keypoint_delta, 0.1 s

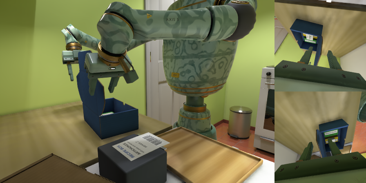R -265 87 765, 18 93 -31, 86 0 51, 50. L -109 94 502, -34 77 55, -85 -1 -52, 50. Base. Camera 279, -1 20 98, 100 3 0

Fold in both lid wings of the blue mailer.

R500500501521500511477500484 L500500501521500513477500486 B500500500
